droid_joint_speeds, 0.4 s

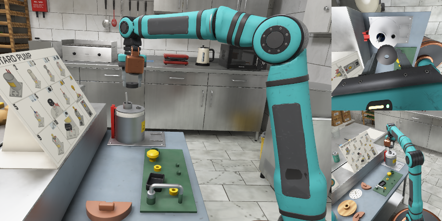R joints 60 11 82 0 87 -142, 418 -613 268, 0 0 -100, -99 13 0, 53. Camera 666 336 469, -38 -87 -31, -92 38 5

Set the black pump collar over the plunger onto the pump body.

[0.00, 0.09, -0.10, 0.00, 0.02, -0.18, 0.56]
